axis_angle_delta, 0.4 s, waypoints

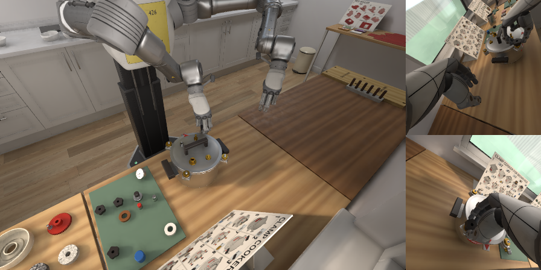R 496 34 158, -1 1 -100, 94 -33 -1, 26, tips 15 29 134, 26 71 135, 6 70 135, -11 46 60. L 602 271 232, 0 0 -100, -57 82 0, 32, tips 15 -27 135, 26 -74 136, 7 -75 136, -11 -43 71. Base. Camera 957 -342 703, -55 44 -71, 61 79 2

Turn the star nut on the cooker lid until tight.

right position: 0.0 0.1 0.1; rotation: -0.14 -0.08 -0.99 4.6; gripper: 3.0; thumb: 0.0 -0.3 0.0; index: 0.0 0.2 0.0; middle: 0.0 0.2 0.0; ring: 0.0 -0.1 0.1
left position: 0.0 -0.1 0.0; gripper: 3.2; thumb: 0.0 0.0 0.0; middle: 0.0 0.0 0.0; ring: 0.0 0.0 0.0
base: 0.0 0.0 0.0
